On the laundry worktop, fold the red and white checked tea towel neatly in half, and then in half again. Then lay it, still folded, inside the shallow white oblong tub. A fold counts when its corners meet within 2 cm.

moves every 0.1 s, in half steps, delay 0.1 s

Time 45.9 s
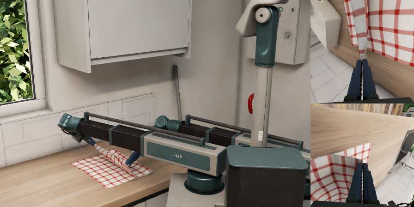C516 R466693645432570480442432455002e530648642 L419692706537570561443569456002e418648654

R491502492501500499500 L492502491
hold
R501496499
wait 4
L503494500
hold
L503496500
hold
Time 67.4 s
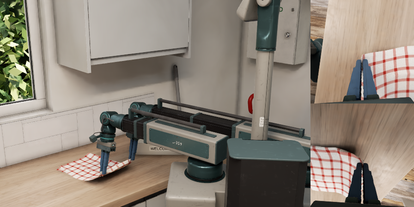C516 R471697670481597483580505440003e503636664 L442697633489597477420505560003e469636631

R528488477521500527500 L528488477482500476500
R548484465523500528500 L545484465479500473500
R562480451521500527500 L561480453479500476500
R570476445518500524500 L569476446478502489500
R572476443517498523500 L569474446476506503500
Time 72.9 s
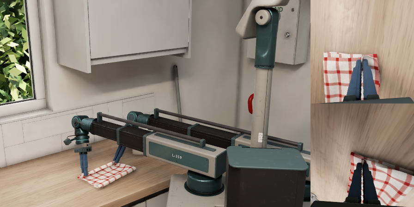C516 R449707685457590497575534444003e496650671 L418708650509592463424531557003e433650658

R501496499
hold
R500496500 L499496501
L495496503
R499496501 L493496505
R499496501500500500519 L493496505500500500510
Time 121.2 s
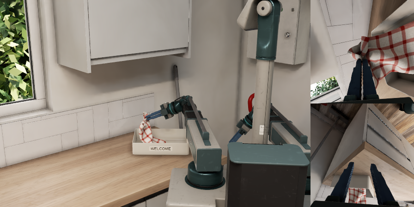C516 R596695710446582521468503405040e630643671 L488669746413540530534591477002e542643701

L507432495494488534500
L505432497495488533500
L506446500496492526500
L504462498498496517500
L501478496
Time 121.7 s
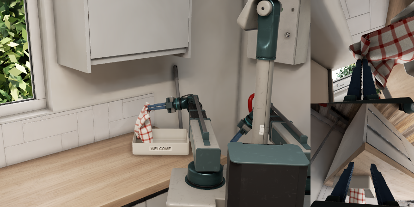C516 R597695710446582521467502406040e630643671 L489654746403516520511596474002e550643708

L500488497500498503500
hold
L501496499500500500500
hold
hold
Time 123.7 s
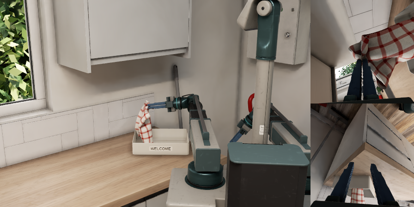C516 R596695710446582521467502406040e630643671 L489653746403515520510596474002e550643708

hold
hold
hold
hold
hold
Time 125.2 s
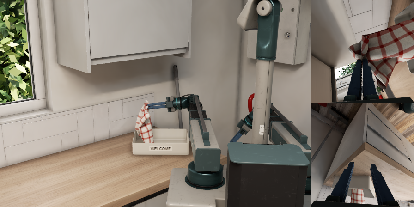C516 R596695710446582521467502406040e630643671 L489653746403515520510596474002e550643708

hold
hold
hold
hold
hold
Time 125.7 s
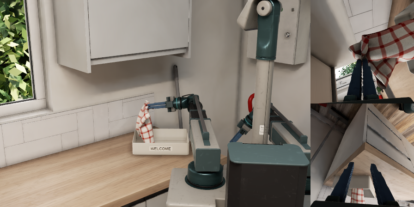C516 R596695710446582521467502406040e630643671 L489653746403515520510596474002e550643708

hold
hold
hold
hold
hold
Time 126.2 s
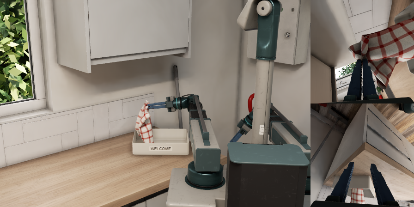C516 R596695710446582521467502406040e630643671 L489653746403515520510596474002e550643708

hold
hold
R500490497e499494501 L500490497e499494501
R500478497e499480501 L500476497e499480501
R500464497e499468501 L500464497e499468501
R501464499e499466501 L500462497e499466501
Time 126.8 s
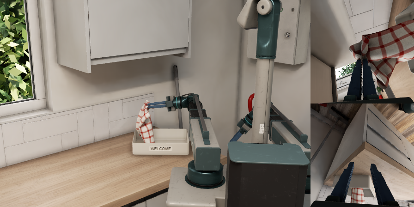C516 R596693710446582521467502406040e630642671 L489652746403515520510596474002e550642707

R501474499e501478501 L501474499e499478501
hold
hold
hold
L500496497
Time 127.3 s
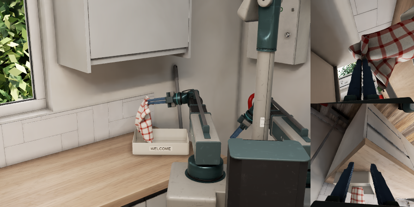C516 R596688710446582521467502406040e630637671 L489647746403515520510596474002e550637708

hold
hold
hold
hold
hold
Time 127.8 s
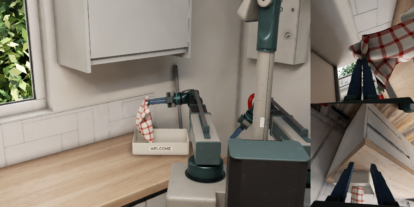C516 R596688710446582521467502406040e630637671 L489647746403515520510596474002e550637708

hold
hold
hold
hold
hold
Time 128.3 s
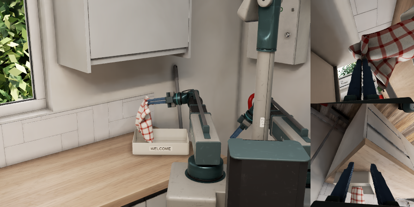C516 R596688710446582521467502406040e630637671 L489647746403515520510596474002e550637708

hold
hold
hold
L491496498
L483496498
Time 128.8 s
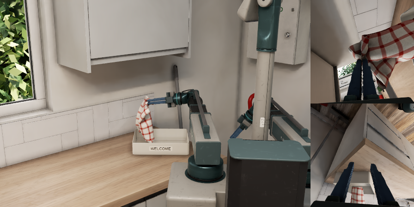C516 R596688710446582521467502406040e630637671 L489647746403515520510596474002e550637708

R499498499 L472498499500500500500
L469502499500500497500
L470510497500500494500
L476518497500500492500
L490520499499502489500
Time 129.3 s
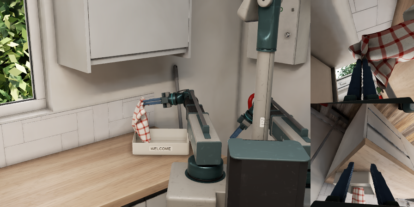C516 R596688710447582521467502406040e630637672 L482648746404518519512596474002e544637708

L506518500501502490500
L521514497500500492500
L537512495500500492500
L555514495500500492500
L569514495500500492500
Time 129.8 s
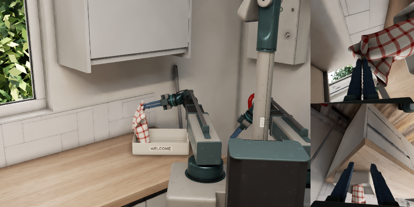C516 R596688710447582521467502406040e630637672 L486654746406527520521594474002e548637707

L576518496499500489500
L576522496501500487500
L576530496499498483500
L573536496499498480500
L569544497500500476500
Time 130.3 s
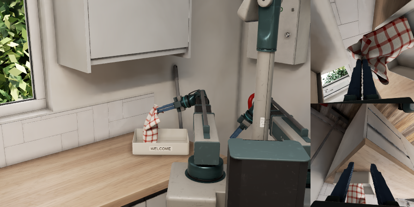C516 R596688710447582521467502406040e630637672 L504660745409536520531591474002e560637707

L565550496500500473500
L556552494500500470500
L549554496498500469500
L541552496498500469500
L534550498500500467500
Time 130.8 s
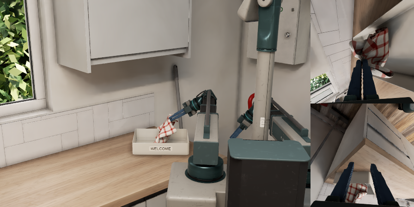C516 R596688710447582521467502406040e630637672 L520673745420557519552581473002e567637707

L525548499500500467500
L520544499500500467500
L515542498500500467500
L511538497500500467500
L505534497498500469500
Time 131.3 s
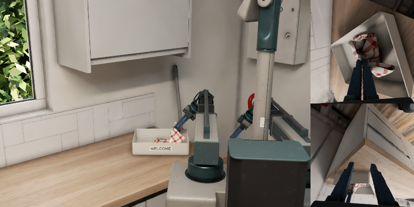C516 R596688710447582521467502406040e630637672 L527687745442579519575561473002e560637707

L504530498500500470500
L501520499500500476500
L503510497501502484500
hold
L500498497
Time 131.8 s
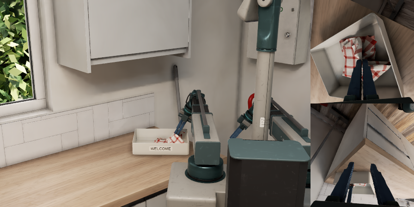C516 R596688710447582521467502406040e630637671 L528693745459589519585545473002e553637707

hold
hold
hold
L499492499499500507500
L497484497498502514500
L493476496498502523500
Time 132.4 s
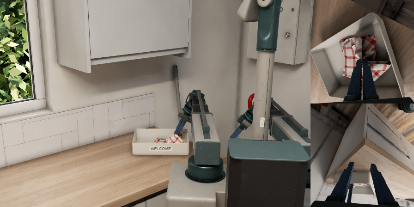C516 R596688710447582521467502406040e630637672 L528693745457588519584547472002e553637707

L488466495500502530500
L486458495500502533500
L483454493502500534500
L478450491503498532500
L475448492503498532500
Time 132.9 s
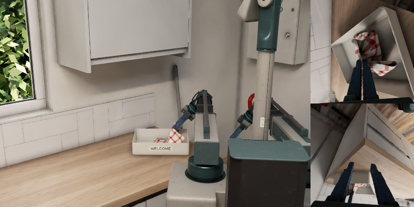C516 R596688710447582521467502406040e630637672 L524684744436574519568567471002e562637706

L470444492503498532500
L463440491503498532500
L450440490503498532500
L438442488506498529500
L431452490507498522500
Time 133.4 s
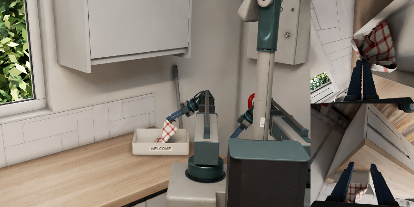C516 R596688710447582521467502406040e630637672 L514670742417552519547584474002e564637704

L426464490507498517500
L423476493505498510500
L422484495506498505500
L422490497506498502500
L426494499506498500500
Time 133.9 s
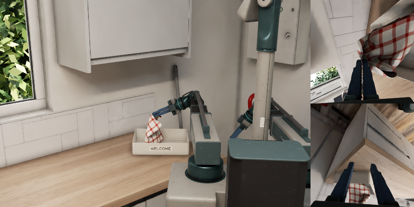C516 R596688710447582521467502406040e630637672 L494664740412542520539590479002e551637702

L442496499504498498500
L466496499503498500500
L486496498
hold
L500496497
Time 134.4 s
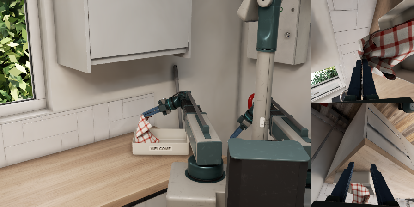C516 R596688710447582521467502406040e630637672 L483664740412543520539590482002e540637702

hold
hold
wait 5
L494484498502500507500
L486470495501500514500
L471456496501500520500
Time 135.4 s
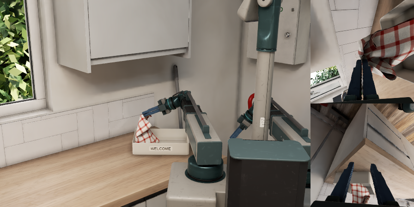C516 R596688710447582521467502406040e630637672 L482661740410539520536592482002e540637702

L457446494501500525500
L444444493501500525500
L437450492501500523500
L430460494502500518500
L427470494502500513500
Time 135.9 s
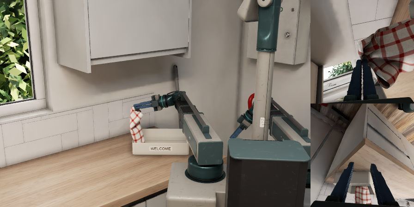C516 R596688710447582521467502406040e630637672 L469651739404522520518597483002e534637701

L426480496503500508500
L429486496
L446492497
L470496497
L501502499501500499500
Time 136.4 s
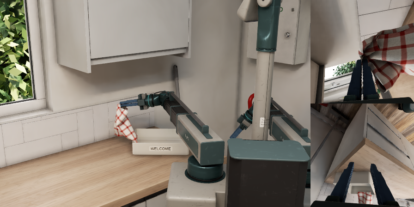C516 R596688710447582521467502406040e630637672 L452648738403517520514598484002e519637701

L530510497501500493500
L555524498501500487500
L566534498500500482500
L572542497500500479500
L571548496500500476500
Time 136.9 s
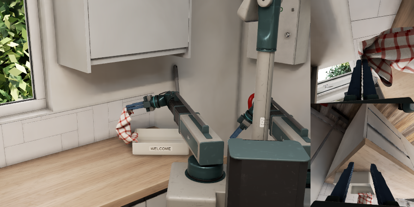C516 R596688710447582521467502406040e630637672 L463654739406527520524596485002e525637701

L571552496500500473500
L571552496500500473500
L572550497498500472500
L571550496497500473500
L573550496498500472500
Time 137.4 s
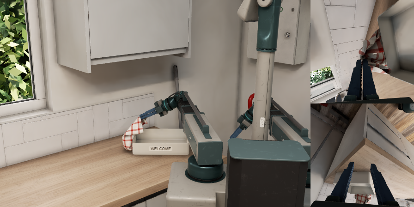C516 R596688710447582521467502406040e630637672 L481668738415549520546587484002e536637700

L573548496498502472500
L576546498496502472500
L576544498494502473500
L579540501497502473500
L579536501497504473500
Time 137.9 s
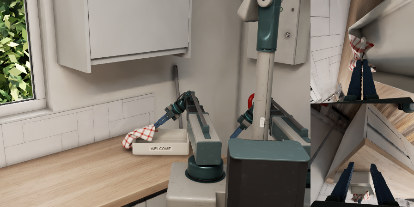C516 R596688710447582521467502406040e630637672 L501680739430569519566573481002e545637701

L578532503494504476500
L577528504495504479500
L561520504496504483500
L540510501498504490500
L517502499
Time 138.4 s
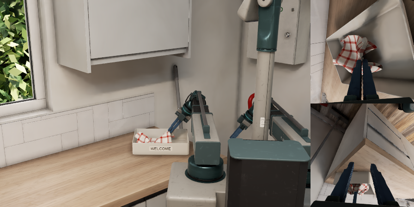C516 R596688710447582521467502406040e630637672 L520688740444581519577559476002e554637702

hold
L500498497501500499500
hold
hold
hold
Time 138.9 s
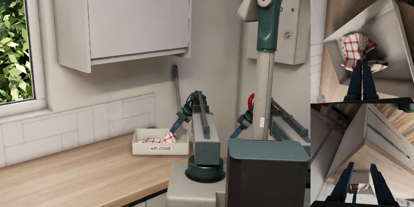C516 R596688710447582521467502406040e630637672 L521688740445581520578558476002e554637702

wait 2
L504502504500498494500
L509508508501498490500
L513514512502496483500
L516518515503496479500
L517520517503496476500
L515518516501496474500
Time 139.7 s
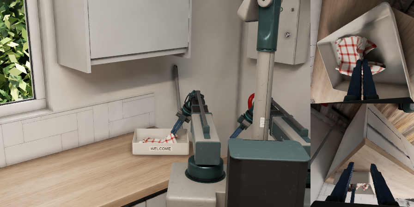C516 R596688710447582521467502406040e630637672 L523691743454587519584550479002e552637705

L513516512501494474500
L512514511503494476500
L510512509503494476500
L507510507502494477500
L506506502500496482500
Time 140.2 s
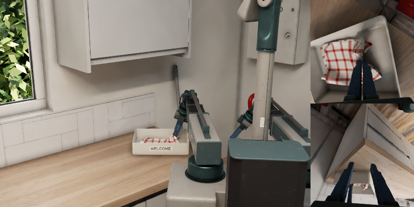C516 R596688710447582521467502406040e630637672 L526696747473594519594530484002e545637709

L504502501499498489500
hold
hold
hold
R500500497 L500500497
R500512497e500516500 L501512499e500516500
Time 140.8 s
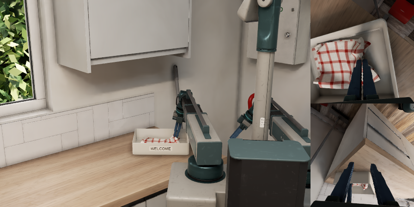C516 R596689710446582521467502406040e630637671 L527698747481596519597522486002e541637710

R501524499e500528500 L501524499e500528500
R501528499e501530501 L501528499e500530500
R501516499e500520500 L500516497e499520499
hold
R500496497
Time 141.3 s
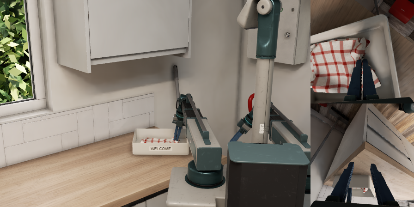C516 R596694710446582521467502406040e630642671 L527703747481596518597522486002e541642710

hold
hold
hold
R501502499e500506500 L501502499e500506500
R501514499e500518500 L501514499e500518500
R500522497e500526500 L501522499e500526500
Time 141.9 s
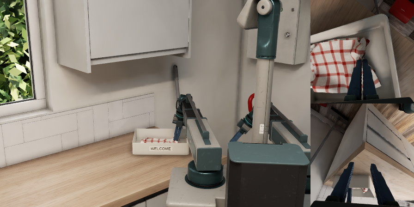C516 R596695710446582521467502406040e630644671 L527704747481596518597522486002e541644710

R500520497e500522500 L499520499e500522500
hold
hold
L501494499
L501496499
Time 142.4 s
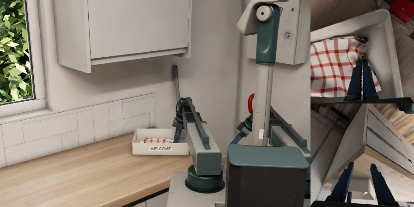C516 R596698710446582521467502406040e630647671 L527707747481596519597522486002e541647710

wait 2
L502496494
L504496490
L505496486
L506496481500502500500
L506496478
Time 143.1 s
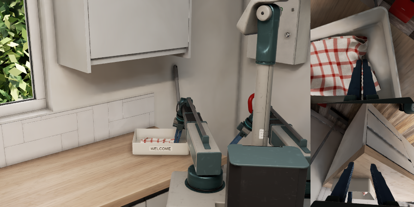C516 R596698710446582521467502406040e630647671 L528707746481596519597522486002e542647709

L506496478500502500500
L505496486
L504496490500500500517
hold
hold
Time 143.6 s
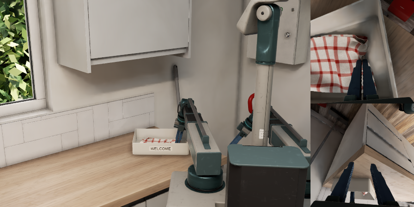C516 R596698710446582521467502406040e630647671 L529707742481596519596522485002e543647705

hold
hold
hold
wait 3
R500494500
R500486500e500488500 L501486499e500488500
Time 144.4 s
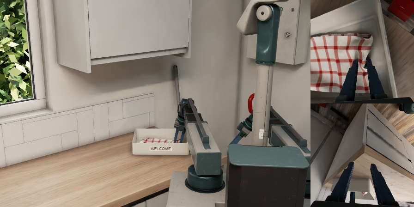C516 R596698710446582521467502406040e630647671 L529707742481596519596522485019e543647704

R501470499e500472500 L501468499e500472500
R500452497e501460499 L500452497e501460499
R500440497e505454497 L500440497e503454497
R500438497e505454497 L500438497e504454496
R501440499e505454497 L501438499e503454497
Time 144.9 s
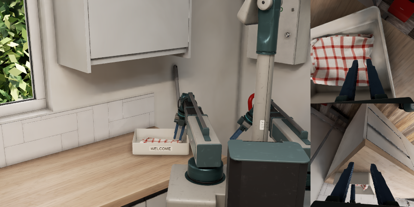C516 R596688710445581521467502406040e631637671 L529697742480596520596523485019e543637704

R501442499e503454500 L501440499e501454499
R500444497e500454500 L501440499e500454500
R500450497e497454500 L500446497e497454503
R500462497e495460503 L499460499e495460506
L499478499
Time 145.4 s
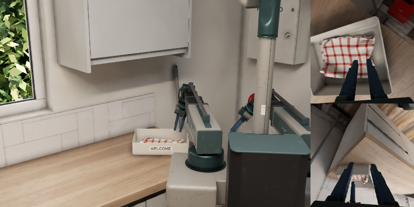C516 R596677710446581521467502406040e631627671 L529686742480596519596523485019e543627704

hold
hold
hold
hold
L493496499499508501500
L483496498496516502500
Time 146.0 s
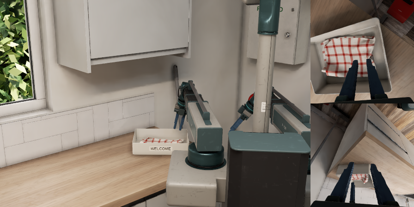C516 R596676710446582521467502406040e630624671 L529685742481596519596522484019e543624704

L472498499493524505500
L464498498491530508497
L462498498491532508500
L462498501491534508500
L460498499491534508500
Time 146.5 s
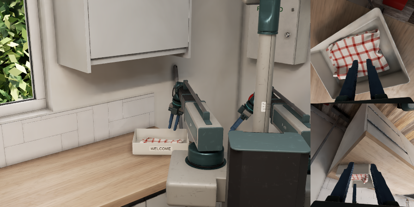C516 R596676710446582521467502406040e630624671 L521685742481597516588524459019e537624706

L460498499489534506497
L460498499490534505500
L460498499490534505500
L462498498489534506500
L463498499491534508497
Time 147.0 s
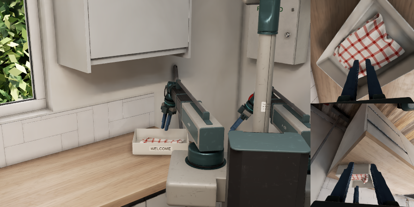C516 R596676710446582521467502406040e630624671 L510685742481597513570523432015e528624708

L462498501492534506500
L460498499490534505500
L460498499490534505500
L460498499490534505500
L463498499490534505500
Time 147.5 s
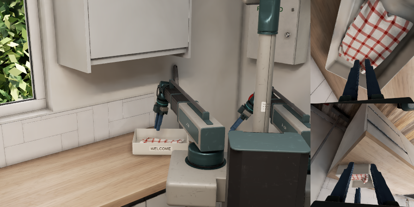C516 R596676710446582521467502406040e630624671 L500685743480597510544518412012e519624711

L462498498490532505497
L462498498490534505500
L462498498490534505500
L462498501489534503500
L465498501489532503500
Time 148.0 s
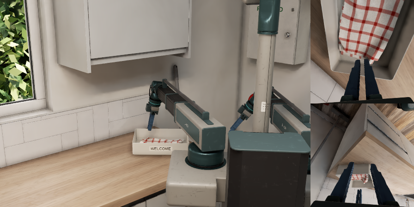C516 R596676710446582521467502406040e630624671 L489686743480598507514510401009e510624713

L473496500492524503500
L483496498496514502500
L493496496499508501500
hold
hold
